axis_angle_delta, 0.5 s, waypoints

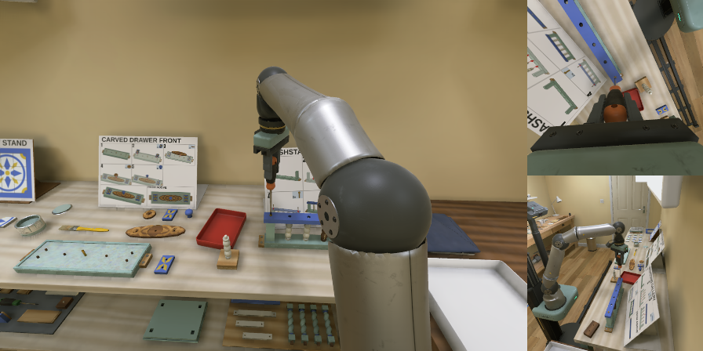R 536 151 287, 0 0 -100, -89 46 0, 31. Camera 22 154 584, 86 3 -52, 4 -100 0

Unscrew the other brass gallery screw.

position: 0.0 0.0 -0.3; rotation: 0.00 0.00 1.00 56.4; gripper: 2.2
